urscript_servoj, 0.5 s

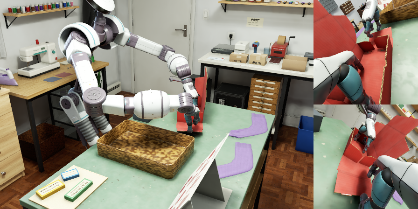R joints 73 47 -55 79 101 -64 -69, 780 -253 33, 14 10 -99, 13 99 12, 35, tips 22 19 138, 24 95 138, 8 54 93. L joints 79 38 -74 104 50 -57 27, 701 11 21, 0 -1 -100, -77 64 -1, 70, tips 19 4 153, 19 -117 155, 9 -54 88. Torso joints 498. Base. Camera 1056 -1730 843, -29 87 -41, 95 32 0
servoj([1.2752, 0.8183, -0.9589, 1.3752, 1.7686, -1.1200, -1.2051]) # right
rq_move(179) # right
set_thumb([0.022, 0.019, 0.138]) # right
set_index([0.024, 0.095, 0.138]) # right
set_middle([0.008, 0.054, 0.093]) # right
servoj([1.3775, 0.6695, -1.2995, 1.8225, 0.8663, -0.9921, 0.4731]) # left
rq_move(106) # left
set_thumb([0.019, 0.004, 0.153]) # left
set_index([0.019, -0.117, 0.155]) # left
set_middle([0.009, -0.054, 0.088]) # left
set_torso([0.498])
set_base([0.000, 0.000, 0.0000])

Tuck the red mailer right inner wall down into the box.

servoj([1.2964, 0.8228, -0.9546, 1.3676, 1.7896, -1.1414, -1.2036]) # right
rq_move(196) # right
set_thumb([0.028, 0.026, 0.134]) # right
set_index([0.023, 0.095, 0.138]) # right
servoj([1.3594, 0.6671, -1.3080, 1.8079, 0.8488, -0.9677, 0.4691]) # left
rq_move(138) # left
set_thumb([0.022, -0.007, 0.155]) # left
set_index([0.022, -0.109, 0.157]) # left
set_middle([0.009, -0.054, 0.085]) # left
set_torso([0.496])
set_base([0.000, 0.000, 0.0013])
